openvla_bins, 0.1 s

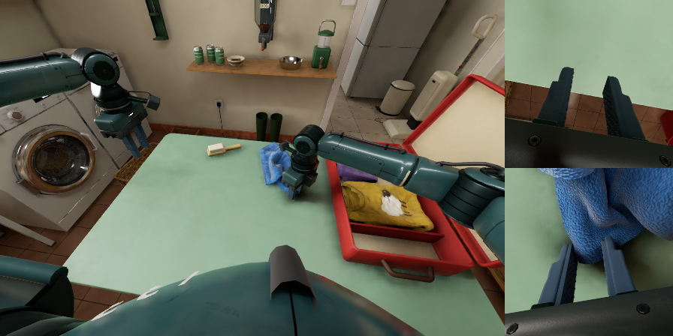R 137 78 609, 0 69 72, 72 -50 49, 25. L -311 -55 525, -1 70 71, -16 70 -69, 31. Base. Head 9 46. Camera 506, 0 -70 -72

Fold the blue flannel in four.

128 128 128 128 128 128 48 128 128 128 128 128 128 71 128 128 128 128 128
